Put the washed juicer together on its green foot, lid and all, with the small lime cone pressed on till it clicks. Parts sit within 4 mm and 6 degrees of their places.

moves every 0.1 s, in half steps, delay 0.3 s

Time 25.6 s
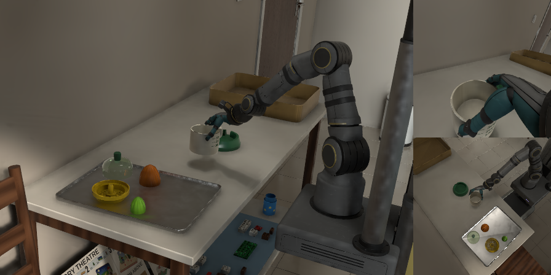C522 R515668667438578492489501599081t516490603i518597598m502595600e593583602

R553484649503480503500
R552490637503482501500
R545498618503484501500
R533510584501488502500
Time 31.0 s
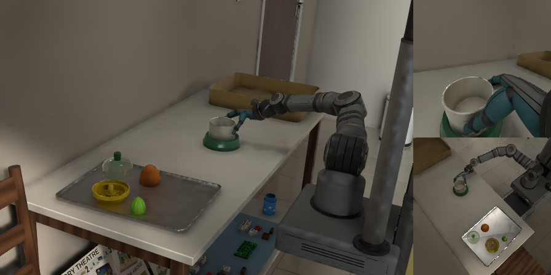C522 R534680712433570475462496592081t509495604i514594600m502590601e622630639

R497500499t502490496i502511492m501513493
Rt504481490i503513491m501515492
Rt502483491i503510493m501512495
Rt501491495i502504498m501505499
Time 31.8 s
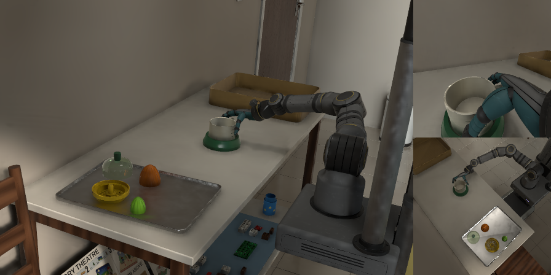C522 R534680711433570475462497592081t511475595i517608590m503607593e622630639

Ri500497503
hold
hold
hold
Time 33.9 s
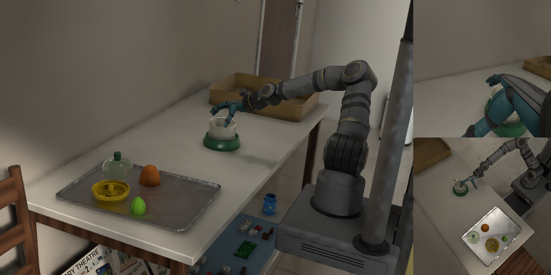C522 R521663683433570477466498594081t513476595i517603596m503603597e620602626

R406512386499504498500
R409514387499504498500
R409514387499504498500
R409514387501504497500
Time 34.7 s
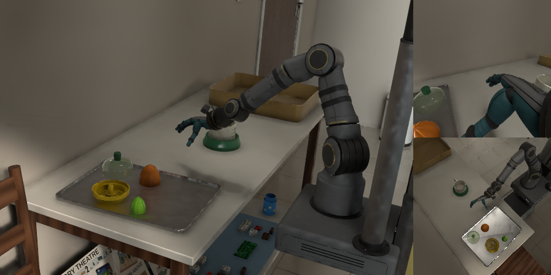C522 R492668647434572479469499595081t513476595i517603596m503603597e589587607

R408528385499504498500
R408530385501504497500e427536454
R411532386501504497500
R416532395
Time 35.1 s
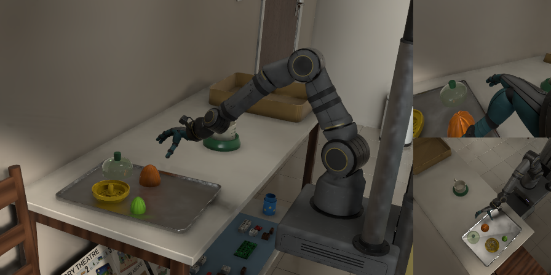C522 R477671629434573481471500596081t513476595i517603596m503603597e575588597

R425530404499504498500
R440524424
R457518442
R473510464
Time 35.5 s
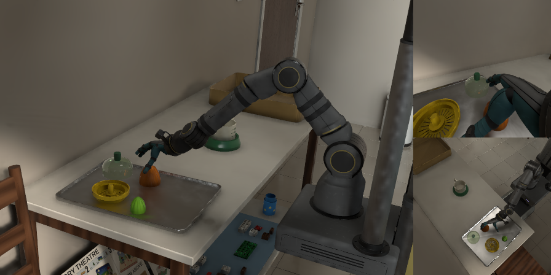C522 R463676611435574482473499596081t513476595i517603596m503603597e563595590

R485504480
hold
hold
hold
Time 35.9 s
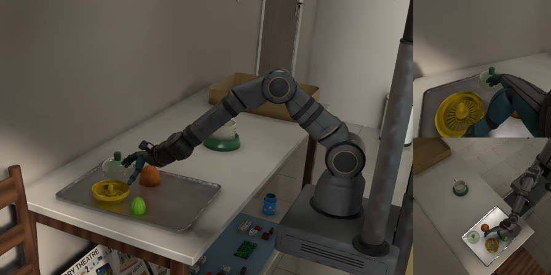C522 R454679600435574483474500597081t513476595i517603596m503603597e557600586

R501500502
hold
Rt500501501i499498501m500494502
Rt501505504i498494504m500469502
Rt501509506i497489506m501443486
Rt500511507i496488507m502443469
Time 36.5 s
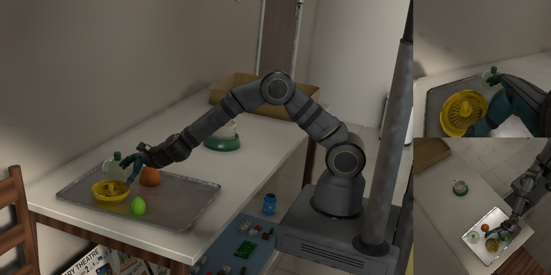C522 R453680599435574483474500597081t513476595i517603596m503603597e556601586

Rt500510505m501463465
hold
Rt500503501
Rm500499496
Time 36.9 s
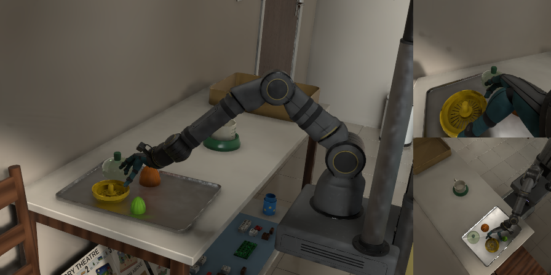C522 R453680599435574483474500597077t513483601i515594601m504551587e556601586

R498500501t500503501i500492502
R491508500t500508501i500487501
R482520499t500513501i500484501
R475528498t500514501i500488500
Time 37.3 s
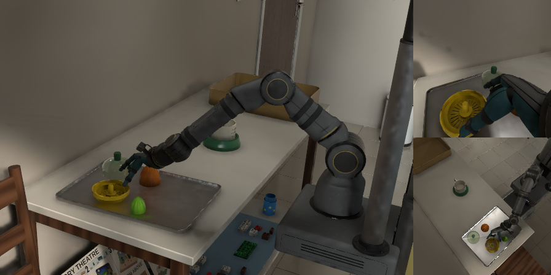C522 R453680599435574483474500597061t513490603i513589604m505537563e556601586

R472530497t500511500i500488500
R472530495t500511500i500488500
R473530494t500512500i500495500
R476528495t500510500i500495500
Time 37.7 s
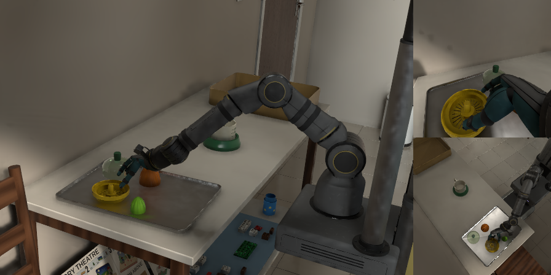C522 R451682599435574483474500597041t513501605i513573605m505537562e554604586

R479522496t500501500i500497500
R486514498t500503499i501491499m500500498
Rt500502500i500498500m501500500
Ri500498500
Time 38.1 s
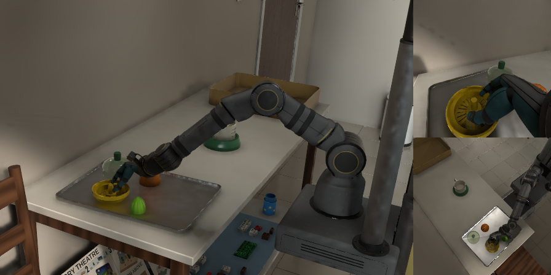C522 R447687598435574483474500597024t513514605i513564605m505537562e550610586

Rt500508499i500495499m500500499
Rt500501500i500502500m500500501
hold
hold
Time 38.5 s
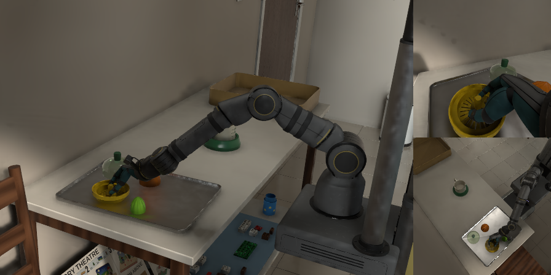C522 R445689597435574483474500597019t513516605i513559605m506537562e549612586

hold
R503498503
hold
hold
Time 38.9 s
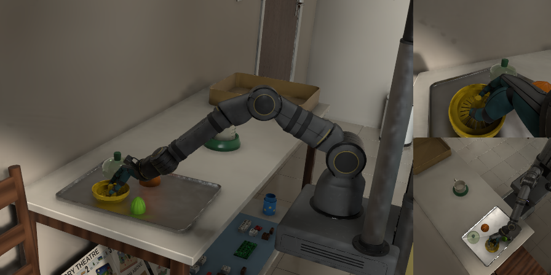C522 R445689597435574483474500597019t513518605i513561605m506537562e549612586

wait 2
Rt500505500i500496500
hold
Rt500505500
Rt500505500i500496500
Ri500496500
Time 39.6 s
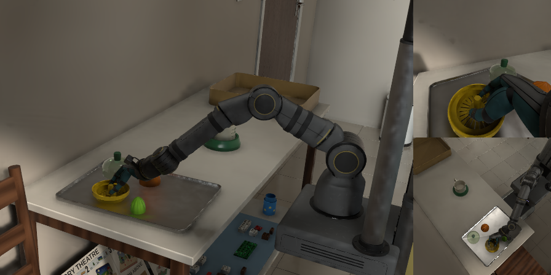C522 R445689598435574483474500597018t513518605i513561605m506537562e549612586

Rt500504500
Rt500504500i500496500
Rt500504500i500496500
Rt500505500i500496500
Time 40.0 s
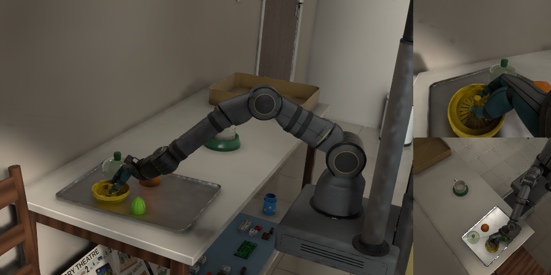C522 R445689598435574483474500597009t513524605i513556605m506537562e549612586

Rt500502499i500498499
Rt500506498i501495498m500500499
Rt500510496i501491496m500500497
R501484502t500511496i501490497
R501460502t501510497m500500497
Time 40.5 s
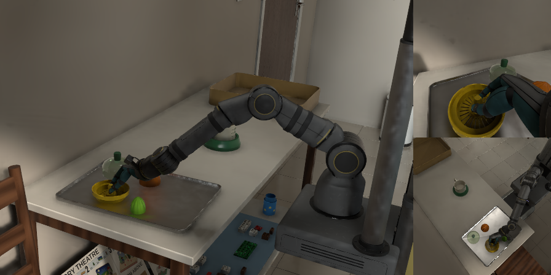C522 R445689598435574483474500597005t513527605i513553605m506537562e549612586

R502426505m500500497
R507394512
R523386533m500500497
R546398560
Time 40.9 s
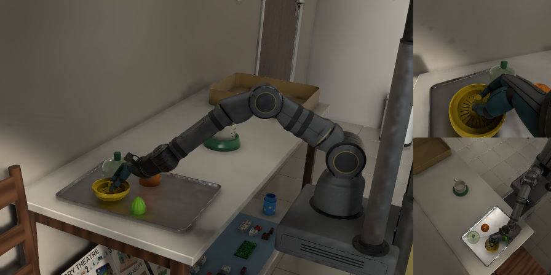C522 R445686598435574483474500597004t513529604i513552605m506537559e550611586

R567428586
R579458605m500500498
R588480614
R589490618
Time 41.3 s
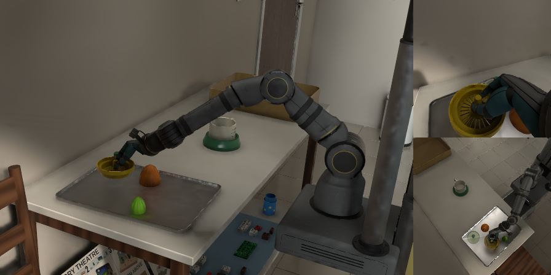C522 R449669603435574483474500597004t513528604i513552605m506537556e556601588

R592494619m500501498
R592494619
R592496619
R592496619
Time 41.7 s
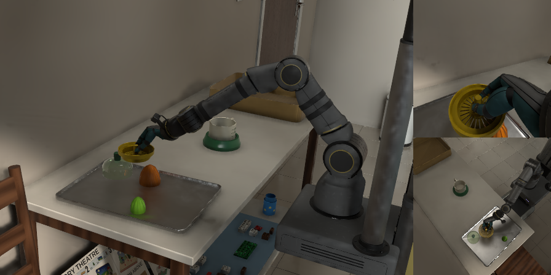C522 R463665621434574483474500597004t513528604i513552605m506537555e567593592

R592496619
R592498619
R591496617
R591494617
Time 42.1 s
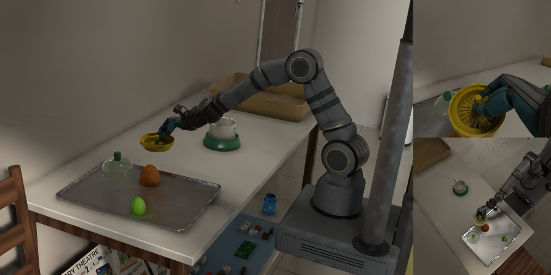C522 R477665640435574483474500597004t513528604i513552605m506538553e575589597

R592494619
R590494620
R590494620
R590494620
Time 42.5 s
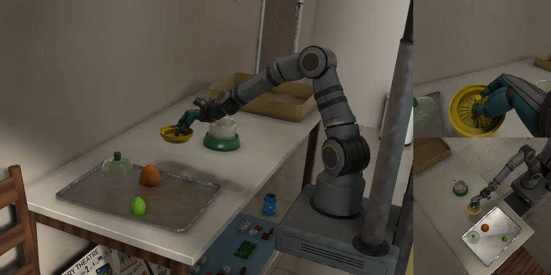C522 R491664659435574483474500597004t513528604i513552605m506538553e586589608

R592494619
R592494619
R592494619
R589494618
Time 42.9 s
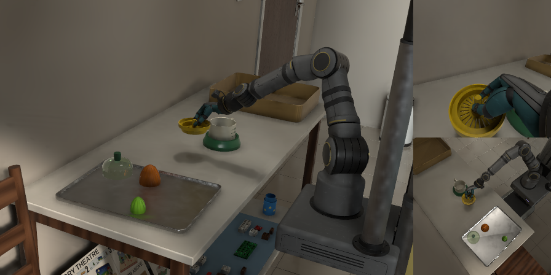C522 R505663678435574483474500597004t513528604i513552605m506538553e597592618

R584496611500502500500
R577500599e515538533
R561508578
R541516554
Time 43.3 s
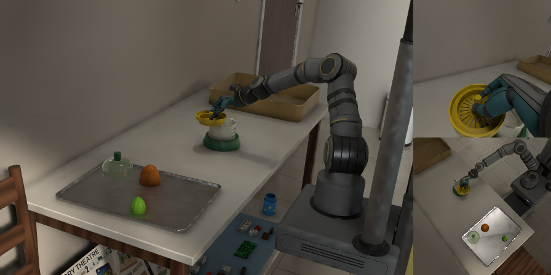C522 R520662697435574483474500597004t513528604i513552605m506538553e605598625

R524518531
hold
hold
hold
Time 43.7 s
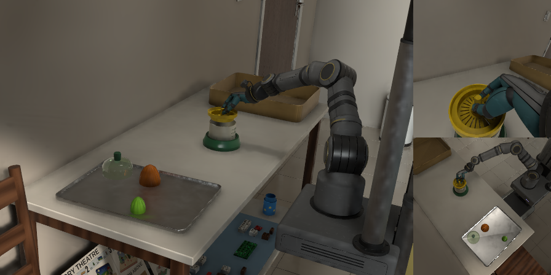C522 R529664710435574483475500597004t513528604i513552605m506538553e607604630

R498500501
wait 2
R497504499503500501500
R497508497
R497514497503500501500
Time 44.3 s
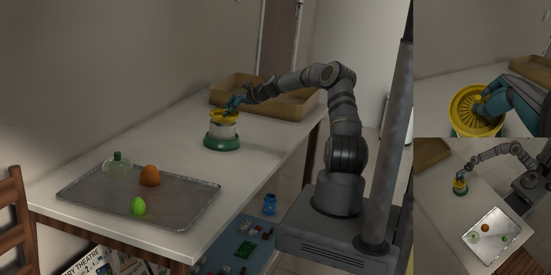C522 R530665711435574483475500597004t513528604i513552605m506538553e607606631

R497516499
R499520498
R500522500
R500522500
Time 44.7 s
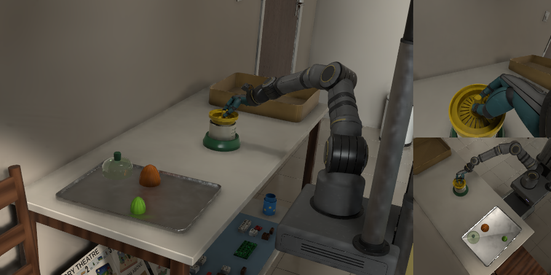C522 R530667711434574484475499597004t513528604i513552605m506538553e608606631

R500520500
hold
hold
hold
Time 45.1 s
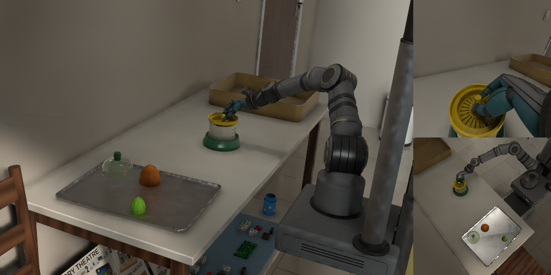C522 R530670711434574484475499597004t513528604i513552605m506538553e609608632

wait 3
R497500499
hold
hold
Rt500505499i501495499
Rt499500500i500499500
Rt500499500i500501500
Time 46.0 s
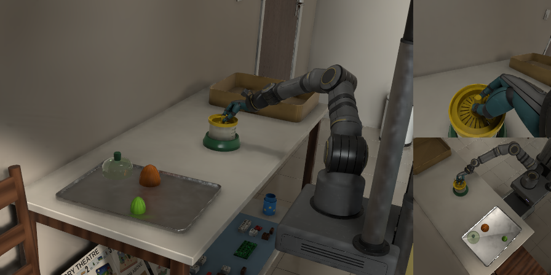C522 R530671711434574484475499597004t513528604i513552605m506538553e609609633

Rt500498500i500502500
Rt500498500i500502500
Rt500497500i500503500
Rt500491500i500508500m500499503
R500500500t500485500i500514500m500500505
Rt500482500i500518500
Rt500485500i500513500m499500505
Rt500491500m499499504
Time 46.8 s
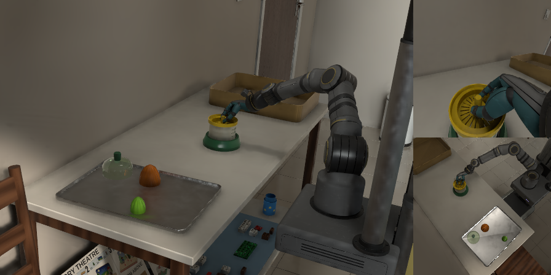C522 R529671711434574484475499597014t513522605i513559605m506537554e609609633

Rm500499504
hold
hold
R508490503m500500501
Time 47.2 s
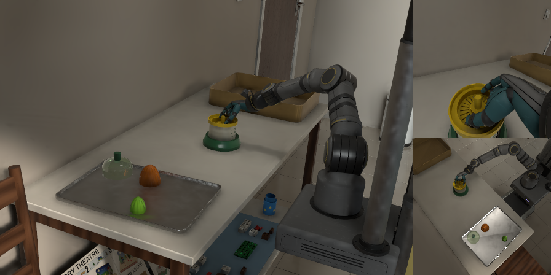C522 R530672711434574484475499597038t513505605i513574605m505537561e609609633

R525470507
R545444502
R558420492
R541418464
R504438426
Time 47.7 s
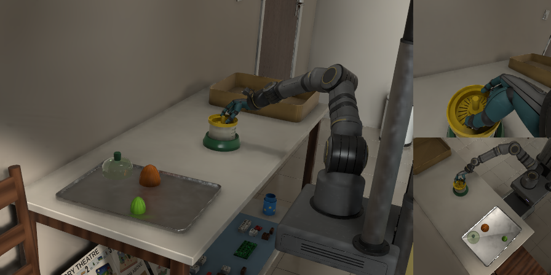C522 R532669711434574484475499597038t513504605i513574605m505536562e609608632

R466466393499498498500
R442486373
R432496366
R428502366500500496500
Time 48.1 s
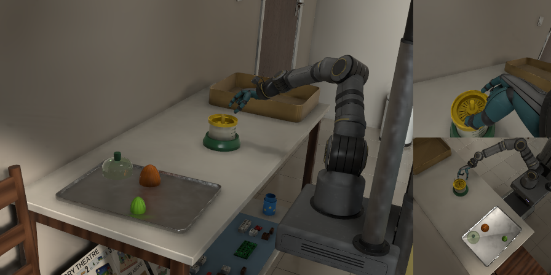C522 R537658705434574485475498597038t513504605i513574605m505536562e614599625

R426506367
R422508368
R420512369
R419514372499498498500
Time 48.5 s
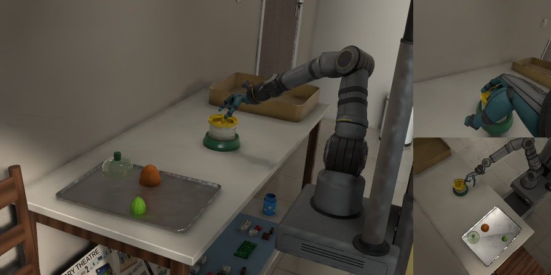C522 R526657684435574485475498597038t513504605i513574605m505536562e613590616

R417518372
R416518375499498498500
R416522375
R418522374499500498500
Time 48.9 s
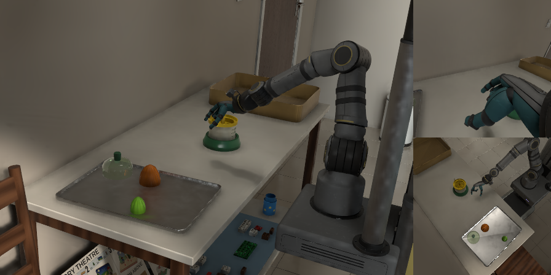C522 R514659663436575485475499597038t513504605i513574605m505536562e608585608

R420526373
R426528371498500496500
R431530369e446512502
R437532366
